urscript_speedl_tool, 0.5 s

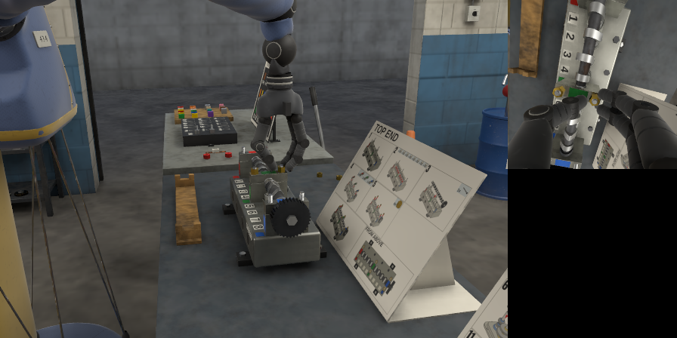R 57 332 1051, 0 100 0, 94 0 35, 17, tips 0 -20 176, 15 19 178, -15 19 178. Base. Camera 513, -1 31 95, 100 2 0

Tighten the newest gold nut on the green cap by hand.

speedl(in_tool([-0.005, 0.003, 0.000, -0.01, 0.00, -1.79]), a=5)
rq_move(226)
set_thumb([0.000, 0.000, 0.000])
set_index([0.000, 0.000, 0.000])
set_middle([0.000, 0.002, 0.000])
set_base([0.000, 0.000, 0.000])
